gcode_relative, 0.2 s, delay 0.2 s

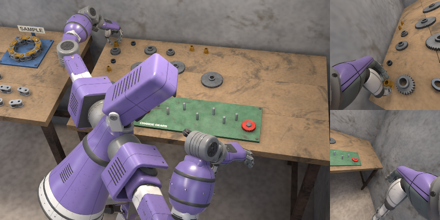R 320 -364 307, 0 0 -100, 100 0 0, 96, tips 15 -12 123, 21 106 124, 4 106 125, -13 107 122. L 365 722 32, 0 0 -100, -100 1 0, 23, tips 15 -28 124, 23 -66 125, 6 -66 125, -10 -40 66. Base. Camera -134 -956 1390, 27 61 -74, 88 -47 -6

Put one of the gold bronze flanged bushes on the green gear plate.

T2 G91 G1 X0.0 Y0.0 Z0.0 A0.0 B0.0 C0.0 S0.0
T2 M100 (thumb) 1.0 -8.1 -3.2
T2 M100 (index) -0.3 1.7 -1.7
T2 M100 (middle) 0.0 1.3 -1.8
T2 M100 (ring) -0.3 0.3 -2.2
